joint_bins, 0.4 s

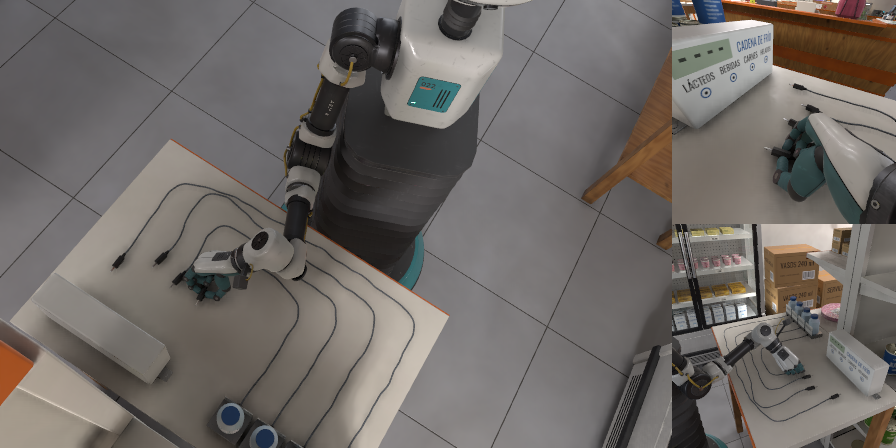R joints 14 7 92 -37 -88 111, 485 -405 -3, 48 -14 -86, -28 -96 0, 2, tips 18 34 106, 18 58 108, 6 44 67, -9 40 60, -21 40 54. Torso joints 390. Base. Camera 868 -268 1399, -40 9 -91, -14 98 16

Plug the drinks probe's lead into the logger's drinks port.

136 132 137 131 112 120 0 129 132 127 129 125 126 128 129 126 127 128 126 128 129 127 128 128 128 128
